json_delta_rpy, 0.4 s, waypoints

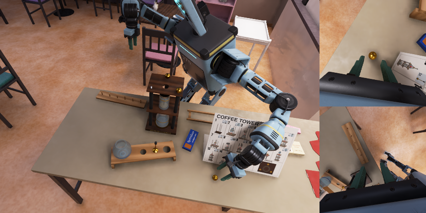R 445 -199 389, -1 -1 -100, -82 -58 1, 42. L 365 637 62, 39 -17 -90, -41 -91 0, 48. Base. Camera 881 766 993, -38 -55 -74, -85 52 5

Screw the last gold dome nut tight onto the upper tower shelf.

{"right": {"position": {"x": 0.5, "y": 0.2, "z": -0.2}}, "left": {"position": {"x": 16.9, "y": -8.0, "z": -46.2}, "rotation": {"roll": 0.1, "pitch": 0.0, "yaw": 0.0}}, "base": {"forward": 0.1, "left": -0.1, "turn_left": 0.0}}
